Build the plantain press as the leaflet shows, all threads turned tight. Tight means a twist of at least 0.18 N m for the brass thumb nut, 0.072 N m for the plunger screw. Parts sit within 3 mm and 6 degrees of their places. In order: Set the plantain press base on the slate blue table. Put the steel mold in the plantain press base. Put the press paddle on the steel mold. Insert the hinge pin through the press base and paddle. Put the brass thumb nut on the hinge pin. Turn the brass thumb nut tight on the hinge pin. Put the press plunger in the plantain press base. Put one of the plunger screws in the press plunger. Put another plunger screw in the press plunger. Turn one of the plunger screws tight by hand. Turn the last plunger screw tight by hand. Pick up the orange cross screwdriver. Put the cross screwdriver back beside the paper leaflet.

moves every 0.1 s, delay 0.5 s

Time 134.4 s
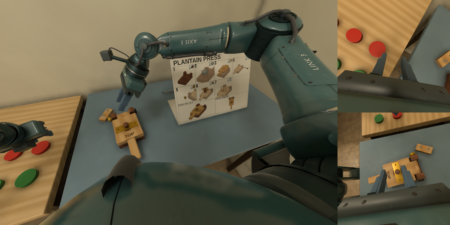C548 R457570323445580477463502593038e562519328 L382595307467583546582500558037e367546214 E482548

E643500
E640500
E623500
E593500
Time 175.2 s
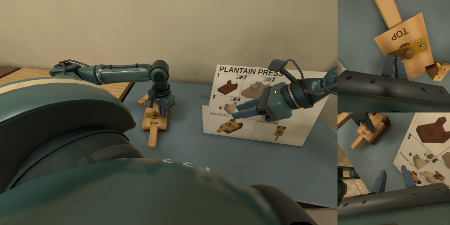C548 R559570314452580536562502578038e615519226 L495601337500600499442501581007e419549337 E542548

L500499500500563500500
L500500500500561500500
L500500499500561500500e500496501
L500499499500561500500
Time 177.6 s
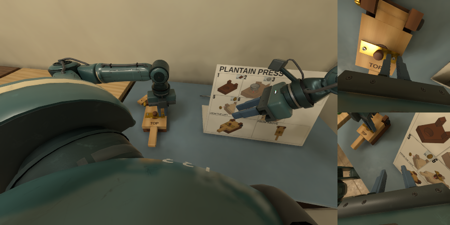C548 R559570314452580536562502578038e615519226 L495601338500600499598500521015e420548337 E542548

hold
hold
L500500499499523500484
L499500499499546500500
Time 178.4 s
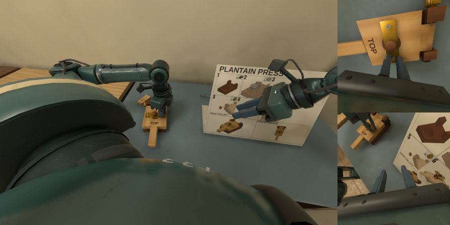C548 R559570314452580536562502578038e615519226 L495601338500600499540501592015e420549337 E542548

L500500500500557500500
L500500500500559499500
L500500500500559499500e499495500
L500500500500558499500
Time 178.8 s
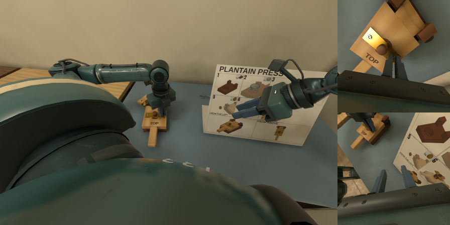C548 R559570314452580536562502578038e615519226 L495601337500600498591501541007e419549337 E542548

L500500500500558500500
L500500500500554500510
L501500500500535500500
L501500500500514499500
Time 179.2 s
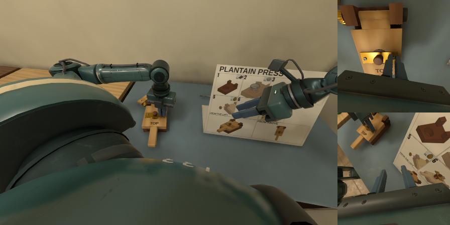C548 R559570314452580536562502578038e615519226 L495601337500600498587499451008e419548337 E542548

hold
L499500500500500500500
hold
hold
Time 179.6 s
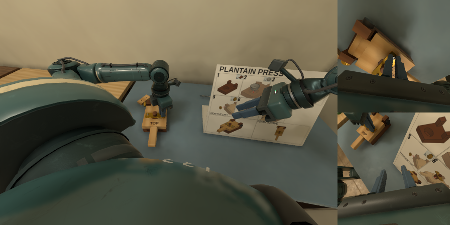C548 R559570314452580536562502578038e615519226 L495601337499600498534499406009e419548337 E542548

hold
L500489500501498500500
L500479500502493499500
L498475500502480499500
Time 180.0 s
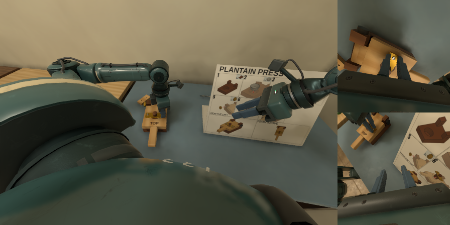C548 R559570314452580536562502578038e615519226 L495601337500600498522498403018e419547337 E542548

L496477500500466499500
L494478500499454499500
L492479500499448499500
L492480500500445500500
L492480500500444500500
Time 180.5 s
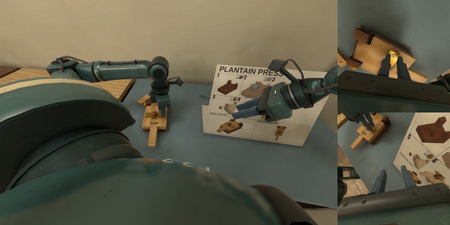C548 R559570314452580536562502578038e615519226 L495597337500600500527500404018e419546337 E542548

L493481500499444499500
L492482500499444499500
L492486500499444499500
L492490500500444499500
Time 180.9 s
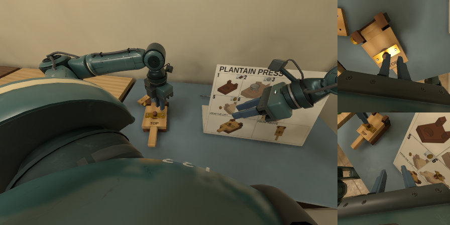C548 R559570314452580536562502578038e615519226 L492587337501600500577499436018e417543336 E542548

L493495500500444499500
L493498500499444499500
L492502500499443499500
L492505500499444499500
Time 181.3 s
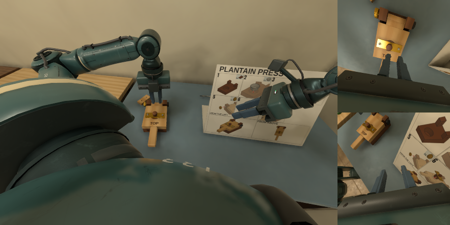C548 R559570314452580536562502578038e615519226 L489579337501600501599499511018e415540335 E542548

L492510500499444499500
L492513500499444499500
L492517501500445500500
L493519501500445500500
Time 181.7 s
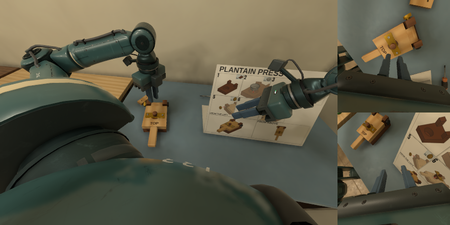C548 R559570314452580536562502578038e615519226 L486576338501600501560499580018e412538333 E542548

L493521500499444499500
L492521500500445498500e492495492
L492519500500449499500e495497493
L494517501500455499500
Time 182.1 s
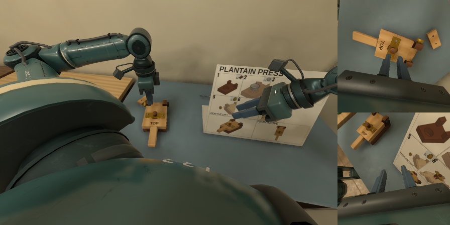C548 R559570314452580536562502578038e615519226 L483580338501600501483500598018e408534329 E542548

L495517500499463499500
L496517500500471499500
L497516500500483500500
L499515500
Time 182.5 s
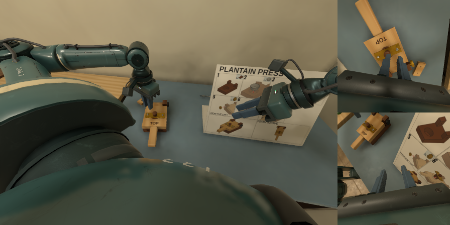C548 R559570314452580536562502578038e615519226 L479589338500600501417500556018e405532326 E542548

L500509500500499500500
L500503500
hold
hold
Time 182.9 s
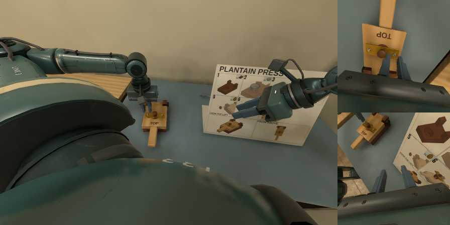C548 R559570314452580536562502578038e615519226 L477596338500600500400500504018e403530324 E542548

hold
hold
hold
L500502501499501500500
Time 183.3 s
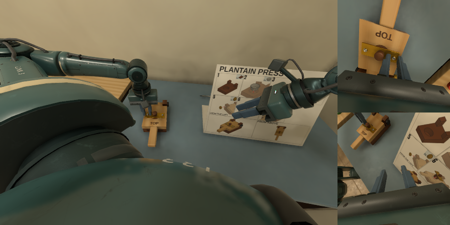C548 R559570314452580536562502578038e615519226 L477600338500600501400500498018e404531324 E542548

L501504501499502500482
hold
L500501500
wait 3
L500500500500524501500
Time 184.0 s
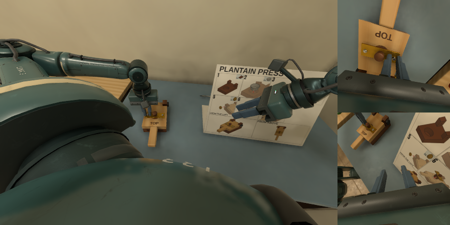C548 R559570314452580536562502578038e615519226 L477601338500600500400500500009e404531325 E542548

L499500500499548501500
L499500500499560501500
L499500500500559500500
L500500500500560500500
L500500500500560501500
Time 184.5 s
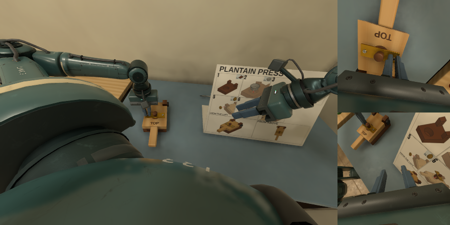C548 R559570314452580536562502578038e615519226 L477601338500600500401500512008e404531325 E542548

L500500500500560501500
L500500500500561500500
L500500500500560500500
L500500500500560500500
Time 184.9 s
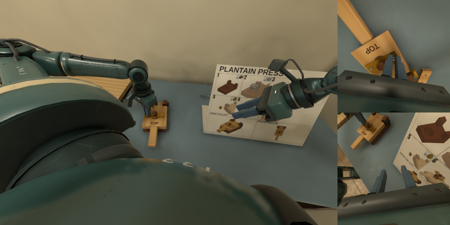C548 R559570314452580536562502578038e615519226 L477601338500600499445501583008e404531325 E542548

L500500500500560500500
L500500500500560500500
L500500500500561501500
L500500500500561501500
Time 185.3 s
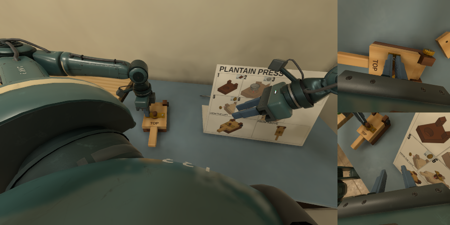C548 R559570314452580536562502578038e615519226 L477601338499600499518501598008e404531325 E542548

L500500500500559500500
L500500500499560500500
L500500500499560500500
L500500500500561500500e499504500
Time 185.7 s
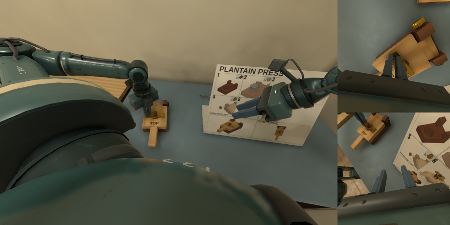C548 R559570314452580536562502578038e615519226 L477601338500600499587501550008e404530325 E542548

L500500500500561500500
L500500500500553500510
L500500500500511500508
L500500500500466500500
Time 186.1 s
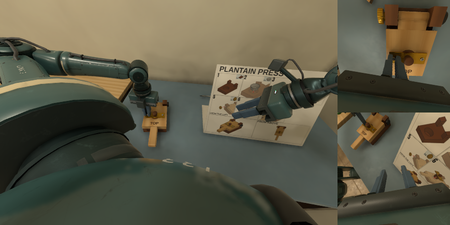C548 R559570314452580536562502578038e615519226 L477601338499600499590500457008e405530325 E542548

L500500500500443500500
L500500500500439500500
L500500500500438500500
L500500500501438500500
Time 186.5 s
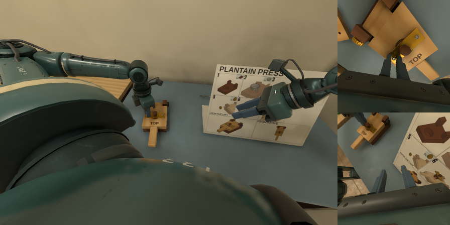C548 R559570314452580536562502578038e615519226 L477601338499600499545499411017e404531325 E542548

L500500500501438500500
L500500500500438500500
L500500500500438499500
L500500500500438500500
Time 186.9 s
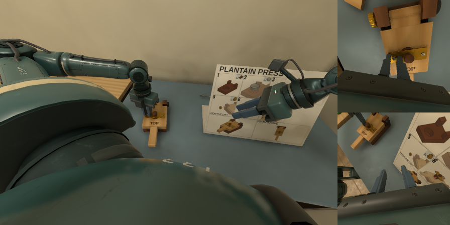C548 R559570314452580536562502578038e615519226 L477601338499600499595500469016e404531325 E542548

L500500500500438500500
L500500500500439500500
L500500500500439500500
L500500500500439500500
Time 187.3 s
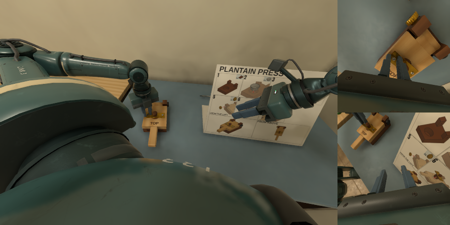C548 R559570314452580536562502578038e615519226 L477601338499600499584501554016e404531325 E542548

L500500500500438500500
L500500500501439500500
L500500500501439500500
L500500500500439500500
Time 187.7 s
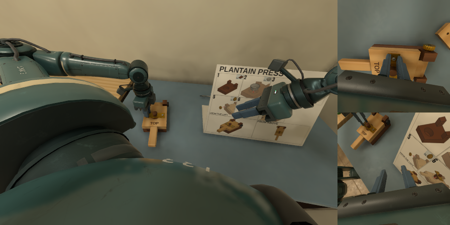C548 R559570314452580536562502578038e615519226 L477601338499600499499501600016e404531325 E542548

L500500500500438499500
L500500500500438499500
L500500500500438500500e498503500
L500500500500438500500
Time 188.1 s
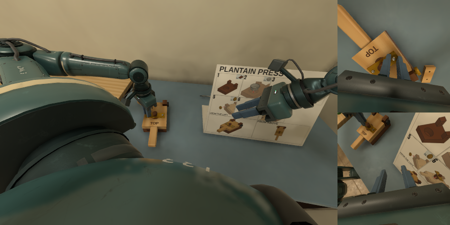C548 R559570314452580536562502578038e615519226 L477601338499600499422500562016e405531325 E542548

L501500500501439500500
L500500499500439500500
L500500500500438500500
L500500500500441500500
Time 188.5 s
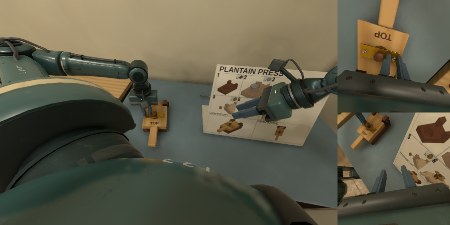C548 R559570314452580536562502578038e615519226 L477601338500600499401499489016e404530325 E542548

L500500500500463500500
L500500500500486500500
hold
hold
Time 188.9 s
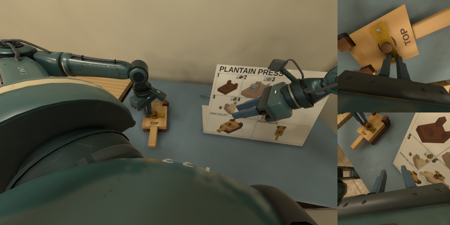C548 R559570314452580536562502578038e615519226 L477601338499600499445499416016e404531325 E542548

L500499500501526499484
L500499500501550499500
L500500500500561500500
L500500500500562501500
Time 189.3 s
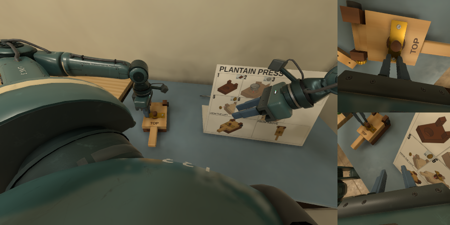C548 R559570314452580536562502578038e615519226 L477601338499600499488499401016e405531325 E542548

L500500500500563501500
L500500500500562500500
L500500500500561500500
L500500500500562501500
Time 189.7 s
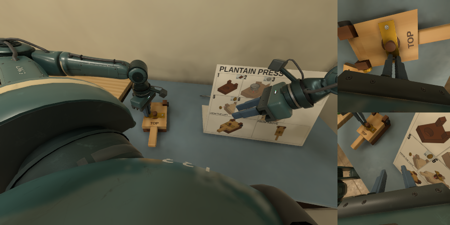C548 R559570314452580536562502578038e615519226 L477601338500600500446500416008e404531325 E542548

L500500500500562501500
L500500500500562501500
L500500500500561500500e499504500
L500500500500561500500
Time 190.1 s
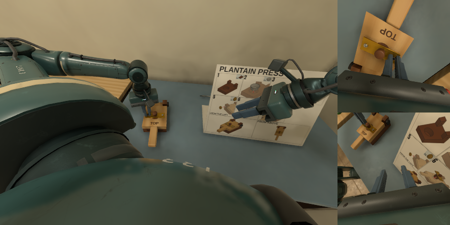C548 R559570314452580536562502578038e615519226 L477601338500600499400500490008e404530325 E542548

L500500500500561500500
L500500500500562501500
L500500500500563501500
L500500500500563500500
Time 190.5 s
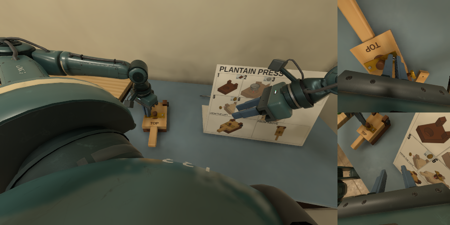C548 R559570314452580536562502578038e615519226 L477601338500600499439501579008e404531325 E542548

L500500500500562500500
L500500500500562500500
L500500500501562500500
L500500500501562500500
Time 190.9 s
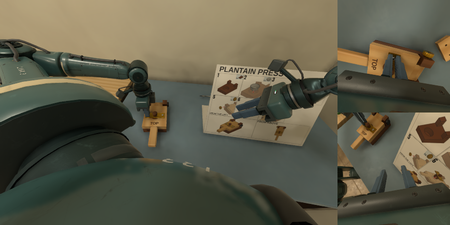C548 R559570314452580536562502578038e615519226 L477601338500600499522501597008e404531325 E542548

L500500500500562501500
L500500500500561501500
L500500500500562500500
L500500500500562500500
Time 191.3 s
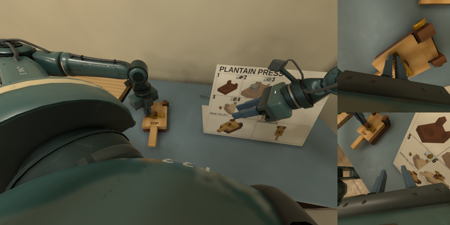C548 R559570314452580536562502578038e615519226 L477601338500600499590500544008e404531325 E542548

L500500500500561500500
L500500500500553500510
L500500500500512500508
L500500500500468500500
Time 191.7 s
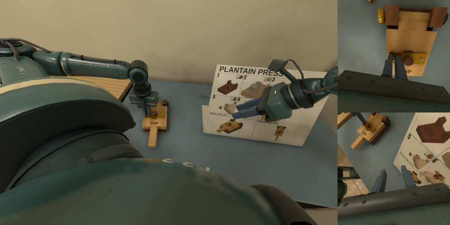C548 R559570314452580536562502578038e615519226 L477601338500600499594500467008e404531325 E542548

L500499500500443500500
L500499500500439500500
L500500500500438500500
L500501500500438500500e500505501
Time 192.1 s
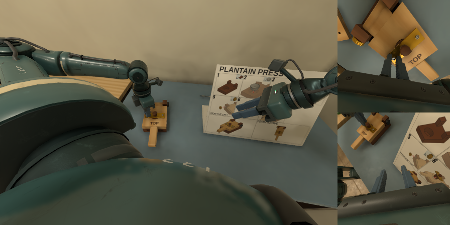C548 R559570314452580536562502578038e615519226 L477601338500600499545499411016e404530325 E542548

L500500500500439500500
L501499500500438499500
L500500500500438499500
L500500500500438500500
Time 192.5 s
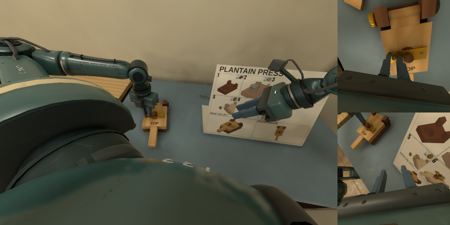C548 R559570314452580536562502578038e615519226 L477601338500600499598500479016e404530325 E542548

L500500500500438500500
L500500500500439500500
L500500500500439499500
L500500500500439499500
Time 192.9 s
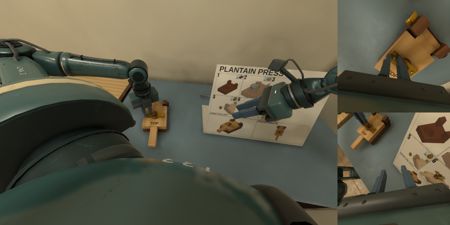C548 R559570314452580536562502578038e615519226 L477601338500600499584500554016e404531325 E542548

L500500500500439500500
L500500500500438500500
L500500500500438499500
L500500500500439499500
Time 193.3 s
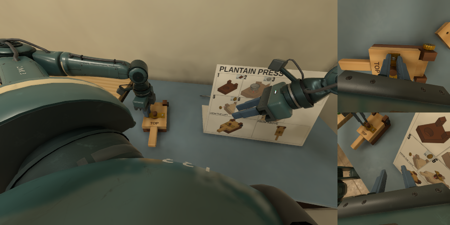C548 R559570314452580536562502578038e615519226 L477601338500600500500500600016e404531325 E542548

L500500500499438499500
L500500500499437500500
L500500500500438500500
L500500500500439500500
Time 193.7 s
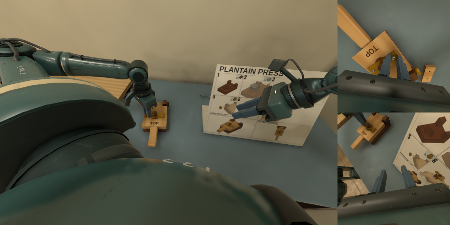C548 R559570314452580536562502578038e615519226 L477601338500600500430500571016e404531325 E542548

L500500500500439499500
L500500500500438499500
L500500500500438500500
L500500500500443500500e500505501
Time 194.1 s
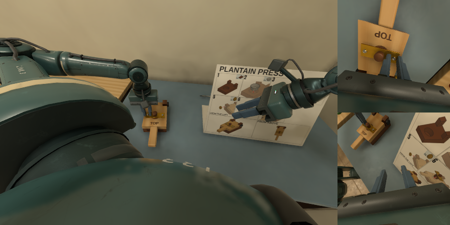C548 R559570314452580536562502578038e615519226 L477601338500600499402499478016e404531325 E542548

L500500500500463500500
L500499500500486500500
L500500500500497500500
hold
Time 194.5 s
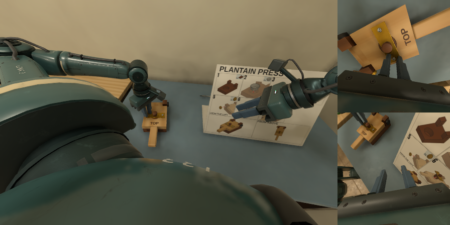C548 R559570314452580536562502578038e615519226 L477601338500600499445499416016e404530325 E542548

hold
L500501499500525500484
L500501499500550500500
L500500500500562501500
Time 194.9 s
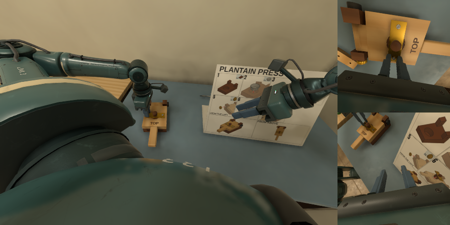C548 R559570314452580536562502578038e615519226 L477601338500600499487499401016e404531325 E542548

L500500500500561501500
L500500500499562500500
L500500500499562500500
L501500500500562500500
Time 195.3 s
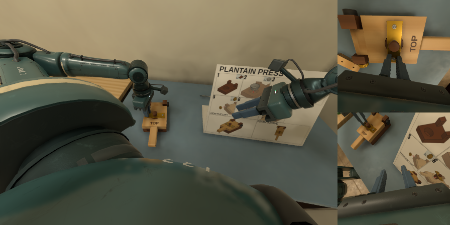C548 R559570314452580536562502578038e615519226 L477601338500600499464499407009e404531325 E542548

L501500500500562500500
L501500500500562500500
L500500501500562500500
L500500501500562500500
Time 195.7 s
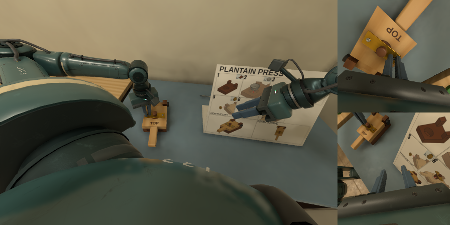C548 R559570314452580536562502578038e615519226 L477601338500600499405499469008e404531325 E542548

L500500501500562500500
L500500500500561500500
L500500500500562500500
L500500500500562500500
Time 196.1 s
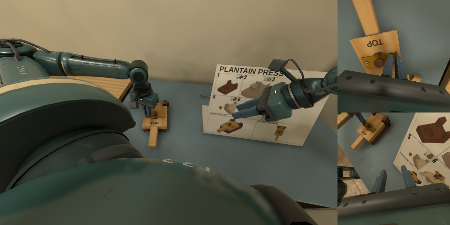C548 R559570314452580536562502578038e615519226 L477601338500600499416500554008e405531325 E542548

L500500500500563500500
L500500500500562500500
L500500500500562500500
L500500500500562500500e499503500
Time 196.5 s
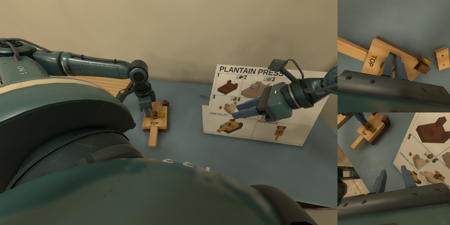C548 R559570314452580536562502578038e615519226 L477601338500600499489501599008e405531325 E542548

L500500500500562500500
L500500500500562500500
L500500500500562500500
L500500500500561500500
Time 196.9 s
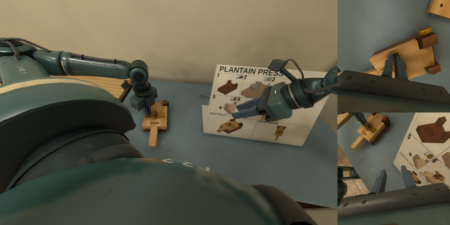C548 R559570314452580536562502578038e615519226 L477601338500600499578501562008e405531325 E542548

L500500500500562500500
L500500500500562500500
L500500500500554500510
L500500500500512500508
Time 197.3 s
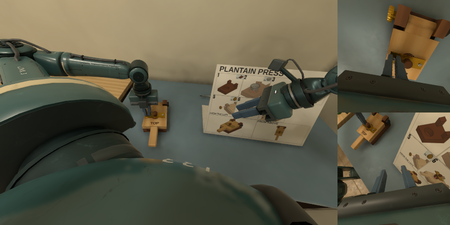C548 R559570314452580536562502578038e615519226 L477601338500600499598500479008e404531325 E542548

L500500500500467500500
L500500500500443500500
L500500500500438500500
L500500500500439500500
